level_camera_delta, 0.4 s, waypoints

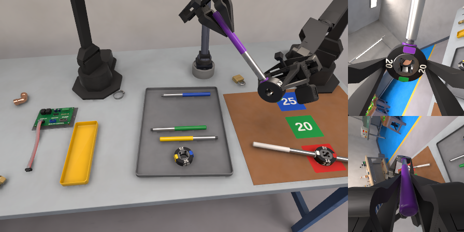R 121 263 502, 60 65 -47, -63 74 23, 16. L 231 373 410, -65 -1 -76, -53 72 45, 59. Camera 647, -2 75 67, 100 2 0

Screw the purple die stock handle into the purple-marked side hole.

R500498498557564453490 L500500500500500500490
